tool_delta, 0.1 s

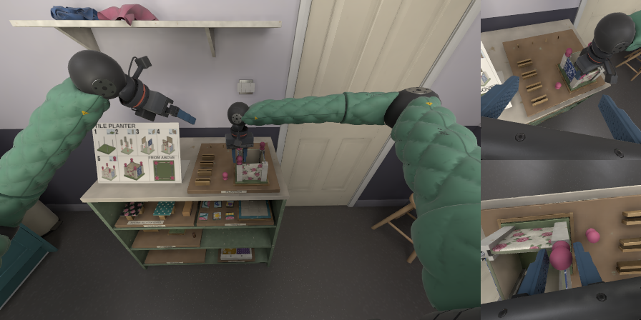R -3 456 600, 0 100 0, -99 0 -16, 35. L -193 212 499, 42 66 62, 84 -2 -54, 110. Base. Camera 623, 0 61 79, 100 0 0

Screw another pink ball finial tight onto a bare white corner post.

R500500499500500453500 L500500500 B500500500
